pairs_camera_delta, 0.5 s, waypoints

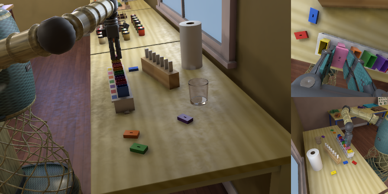R -143 -206 1452, 10 89 44, 17 42 -89, 30. Camera 604, -11 -89 -45

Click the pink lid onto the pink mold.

position x=-1 y=+18 z=+3 rotation rx=+5.8 ry=+0.3 rz=-1.9 grip=-10
